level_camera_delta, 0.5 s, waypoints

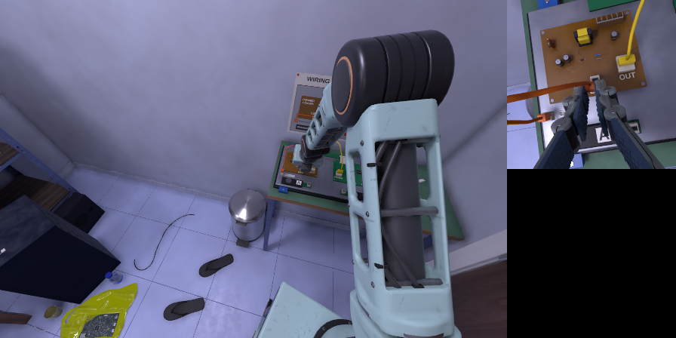R 202 651 548, 10 88 46, 98 -1 -20, 11. Base. Camera 740, 0 78 63, 100 0 0

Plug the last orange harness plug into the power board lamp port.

R508508512504507501489 B500500500
